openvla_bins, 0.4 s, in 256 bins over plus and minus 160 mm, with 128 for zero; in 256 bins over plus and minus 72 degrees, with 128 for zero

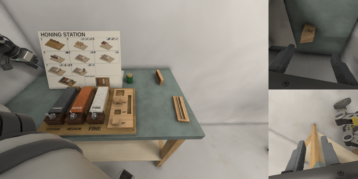R 399 179 187, 0 73 68, -69 49 -53, 32. L -562 -134 592, 10 33 94, -98 -13 15, 74. Base. Head 29 43. Camera 390, 0 -73 -68

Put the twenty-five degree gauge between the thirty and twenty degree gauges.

128 128 128 128 128 128 74 127 132 136 128 128 128 172 128 128 128 128 128
